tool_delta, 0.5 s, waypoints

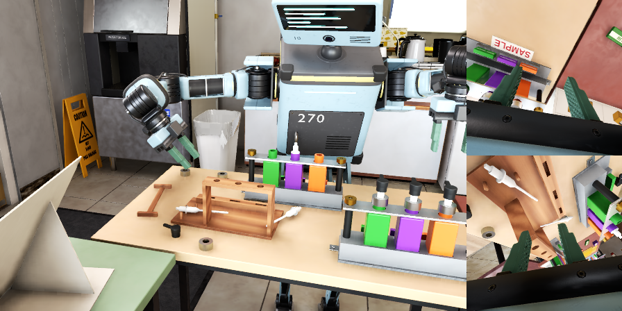R -120 403 1082, 62 79 -2, 43 -32 85, 39. L 537 325 961, 0 100 0, 99 0 -12, 62. Base. Camera 576, 0 34 94, 100 0 0

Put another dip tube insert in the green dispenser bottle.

R581438521494482450500 L500501500500500500500 B500500500
